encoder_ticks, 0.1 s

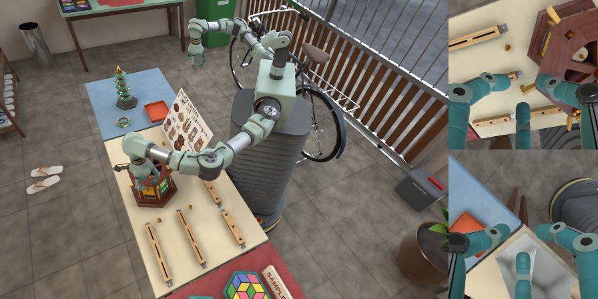R joints 101 58 -90 99 -125 122 37, 485 -349 305, 0 0 -100, -80 60 0, 34, tips 0 -25 146, 21 12 147, -22 12 146. L joints 97 62 -92 72 -130 121 -71, 507 512 265, -5 1 -100, 77 -64 -4, 34, tips 0 25 147, 22 -13 147, -21 -13 147. Torso joints 390. Base. Camera 149 1103 1241, 5 -65 -76, -99 -15 7
3203,2708,1024,3179,631,3433,2467,34,0,-25,146,21,12,147,-22,12,146,3152,2757,1002,2867,573,3422,1236,34,0,25,147,22,-13,147,-21,-13,147,390,0,0,2048

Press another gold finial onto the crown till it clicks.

3203,2708,1024,3179,631,3433,2467,34,0,-25,146,21,13,147,-21,13,146,3068,2807,1031,2879,597,3349,1325,34,0,25,147,22,-12,147,-21,-13,147,390,0,0,2048
